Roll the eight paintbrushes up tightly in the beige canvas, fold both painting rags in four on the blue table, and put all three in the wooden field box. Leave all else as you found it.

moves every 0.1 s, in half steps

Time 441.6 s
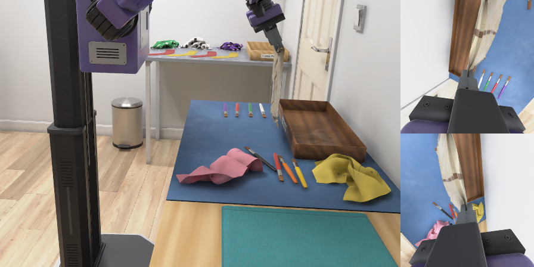C519 R562544579547588498588453496003e493475511 L564544620547588498412547504003e482462675

hold
hold
hold
hold
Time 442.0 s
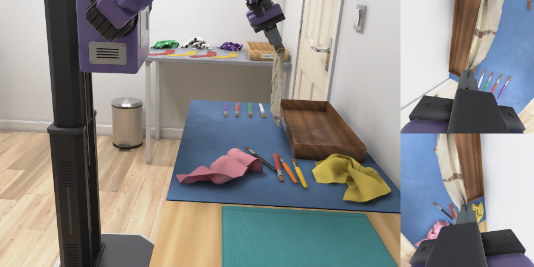C519 R562544579547588498588453496003e493475511 L564544620547588498412547504003e482462675

hold
hold
hold
hold
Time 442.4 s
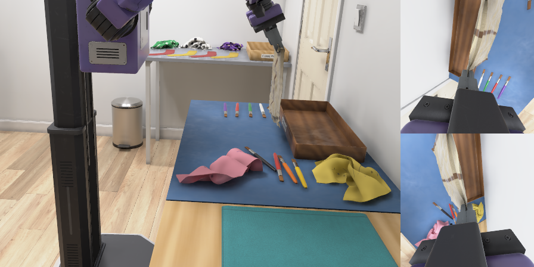C519 R562544579547588498588453496003e493475511 L564544620547588498412547504003e482462675

hold
hold
hold
hold
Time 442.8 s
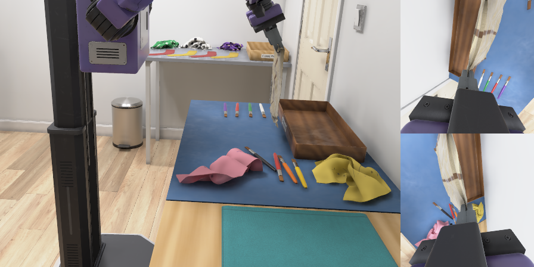C519 R562544579547588498588453496003e493475511 L564544620547588498412547504003e482462675

hold
R503502500 L503504500
R508508501 L508510501
R517520501 L517520498
